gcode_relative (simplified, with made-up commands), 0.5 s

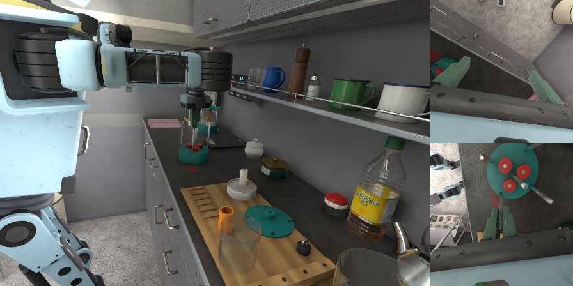R 486 -102 172, 0 1 -100, 100 -4 0, 7. L 309 179 288, 0 0 -100, 0 100 0, 110. Base. Camera -44 -810 402, 64 70 -32, 75 -66 8

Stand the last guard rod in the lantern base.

T1 G91 G1 X-1.7 Y0.0 Z-18.9 A0.0 B0.0 C0.0 S0.0
